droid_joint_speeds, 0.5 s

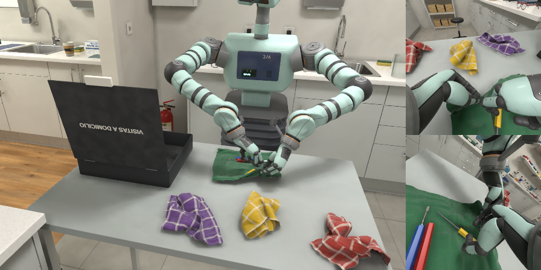R joints 85 35 -88 78 104 -39 14, 545 17 35, -11 8 -99, 56 83 0, 13, tips 14 22 91, 14 57 92, 6 37 62. L joints 75 45 -77 82 85 -45 94, 590 58 43, -17 -63 -76, -94 -12 31, 0, tips 8 -35 105, 14 -42 105, 5 -38 53. Torso joints 250. Base. Camera 1502 36 598, -88 -18 -43, -20 98 1

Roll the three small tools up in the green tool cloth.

[0.00, 0.00, 0.00, 0.00, 0.00, 0.00, 0.00, 0.85, 0.000, 0.000, 0.000, 0.000, 0.000, 0.000, 0.000, 0.000, 0.000, 0.01, -0.07, -0.03, -0.10, -0.15, 0.01, -0.04, 1.00, 0.000, 0.000, 0.000, 0.000, 0.000, 0.000, 0.000, 0.000, 0.000, 0.000, 0.000, 0.000, 0.000]
